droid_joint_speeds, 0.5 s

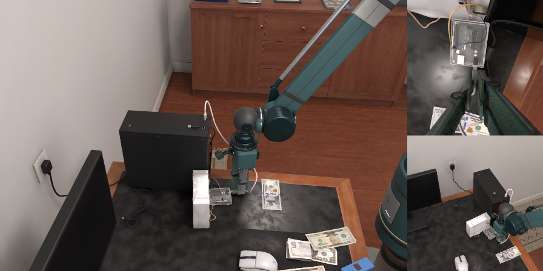R joints -6 30 149 0 90 171, 709 69 33, -1 0 -100, 26 -97 0, 11. Torso joints 93. Camera 735 1076 1065, 9 -78 -62, -99 -11 0

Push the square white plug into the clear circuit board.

[0.00, 0.02, 0.01, 0.00, 0.00, 0.00, 1.00, 0.000]
